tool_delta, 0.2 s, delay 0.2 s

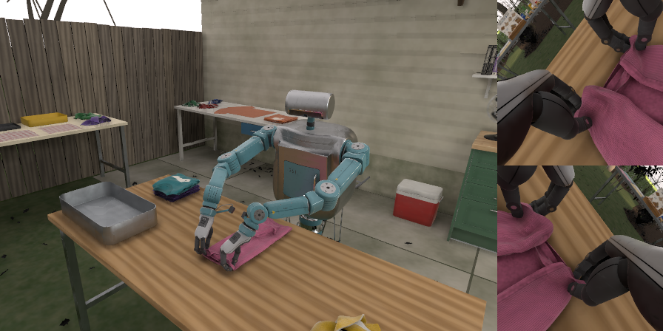R -156 752 1075, 1 100 3, -38 3 -92, 2, tips 16 40 123, 20 57 124, 4 56 124. L -48 754 988, 2 100 2, 83 -3 55, 2, tips 16 -40 123, 21 -57 125, 4 -57 125. Base. Camera 1576, 1 34 94, 100 -2 0

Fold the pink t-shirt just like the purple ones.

R506482450492500500498t500506498i500496499m500498499 L506518449508500500498t500494498i500506498m500503499 B500500500
